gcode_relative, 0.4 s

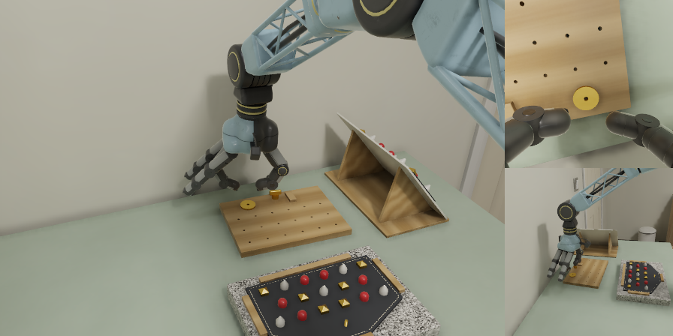R 930 -214 63, 3 4 -100, 52 85 5, 33, tips 0 -30 158, 30 125 157, 0 27 161, -30 125 157. Camera 204 274 640, 71 -49 -52, -57 -82 0

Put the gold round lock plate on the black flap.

G91 G1 X-0.2 Y-0.7 Z-19.7 A0.0 B0.0 C0.0 S32.7
